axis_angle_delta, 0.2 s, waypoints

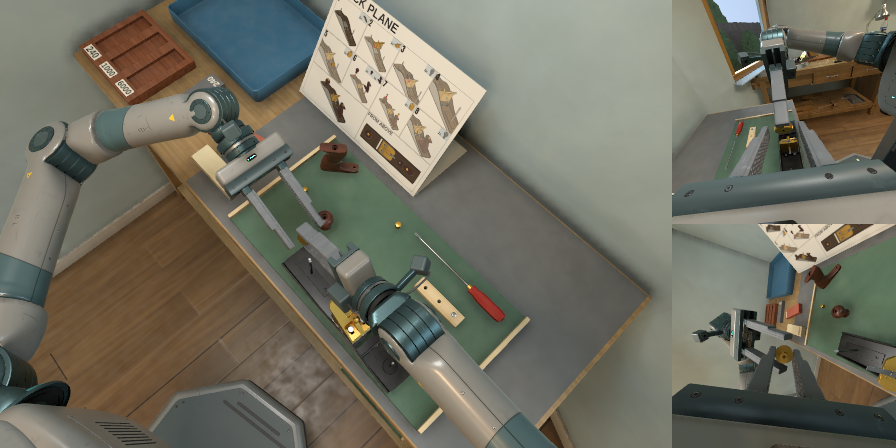R 544 -10 252, 25 87 -43, -12 -41 -90, 31. L 549 8 249, -25 -88 -39, -96 27 -1, 54. Base. Camera 324 -221 1012, 32 23 -92, 57 -82 0

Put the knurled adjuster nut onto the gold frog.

right position: 0.0 0.0 0.0; gripper: 0.1
left position: 0.0 0.0 0.0; gripper: 1.4
